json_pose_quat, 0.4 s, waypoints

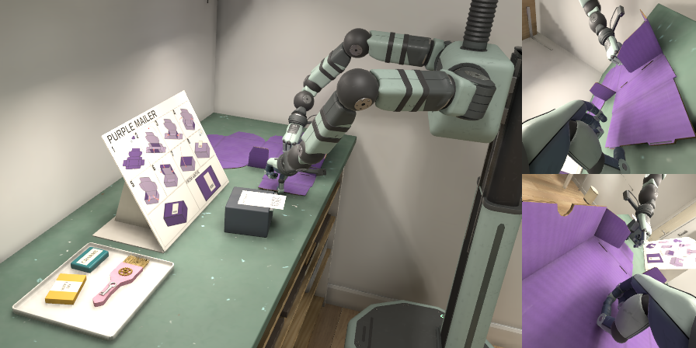R 526 -131 -1, 1 0 -100, 17 99 1, 0, tips 14 34 89, 17 41 90, 5 39 52, -8 37 47. L 532 130 22, 24 -18 -95, -54 79 -29, 30, tips 13 -10 91, 13 -69 91, 5 -37 62, -9 -34 56. Base. Camera 269 1548 699, 19 -89 -41, -97 -24 7
{"right": {"position": [0.526, -0.131, -0.001], "rotation": [0.003, 0.083, 0.997, 0.002], "gripper": 0.000, "thumb": [0.014, 0.034, 0.089], "index": [0.017, 0.041, 0.090], "middle": [0.005, 0.039, 0.052], "ring": [-0.008, 0.037, 0.047]}, "left": {"position": [0.532, 0.130, 0.022], "rotation": [0.088, -0.297, 0.943, -0.123], "gripper": 0.030, "thumb": [0.013, -0.010, 0.091], "index": [0.013, -0.069, 0.091], "middle": [0.005, -0.037, 0.062], "ring": [-0.009, -0.034, 0.056]}, "base": [0.000, 0.000, 0.000]}

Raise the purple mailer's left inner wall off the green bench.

{"right": {"position": [0.524, -0.131, -0.012], "rotation": [0.001, 0.083, 0.997, -0.002], "thumb": [0.018, 0.055, 0.075], "index": [0.021, 0.024, 0.076]}, "left": {"position": [0.531, 0.126, 0.002], "rotation": [0.088, -0.294, 0.944, -0.119], "gripper": 0.031, "thumb": [0.013, -0.010, 0.090], "index": [0.012, -0.069, 0.091], "ring": [-0.009, -0.033, 0.055]}}
